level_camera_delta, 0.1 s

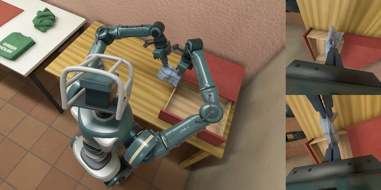R 247 743 577, -6 100 3, 54 1 84, 3. L 171 740 632, 33 91 -24, 54 3 84, 3. Base. Camera 1801, 5 86 50, 100 -6 0

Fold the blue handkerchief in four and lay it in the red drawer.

R500500500500500500499 L500500500500500500503 B504473471
